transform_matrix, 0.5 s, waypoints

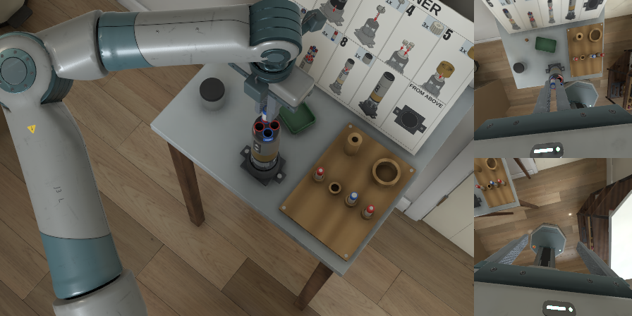R 398 -20 330, 0 0 -100, 0 -100 0, 128. L 464 486 240, 0 0 -100, 34 -94 0, 13. Camera 202 125 1253, 16 29 -94, 87 -50 -1
right matrix: 1.000 0.000 -0.002 0.398 0.000 -1.000 -0.001 -0.020 -0.002 0.001 -1.000 0.330; gripper: 0.128
left matrix: 0.939 0.344 0.004 0.464 0.344 -0.939 0.004 0.486 0.005 -0.002 -1.000 0.240; gripper: 0.013

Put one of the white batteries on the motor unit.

right matrix: 1.000 0.000 -0.001 0.398 0.000 -1.000 0.000 -0.020 -0.001 0.000 -1.000 0.330
left matrix: 0.942 0.337 0.002 0.464 0.337 -0.942 0.004 0.487 0.003 -0.003 -1.000 0.226; gripper: 0.000
